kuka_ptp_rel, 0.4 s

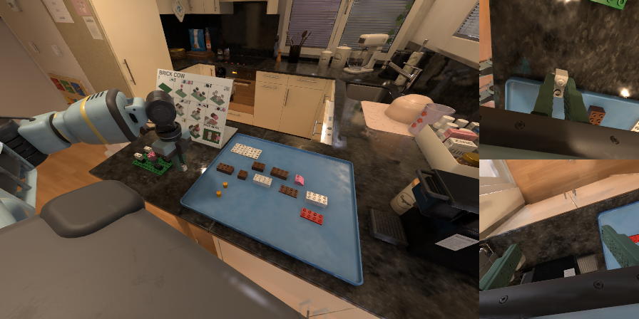R joints 4 118 45 135 128 -89 59, 289 -286 1168, 0 0 -100, 0 100 0, 110. L joints 93 80 -72 118 89 -94 -47, 389 410 995, 0 0 -100, 100 8 0, 14. Torso joints 463. Base. Head 30 43. Camera 150 41 1386, 64 36 -68, 49 -87 0

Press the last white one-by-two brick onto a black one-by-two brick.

L: PTP_REL {A1 -3.06, A2 8.43, A3 1.32, A4 -11.18, A5 1.03, A6 2.89, A7 -19.20}
L: GRIP(7.3)
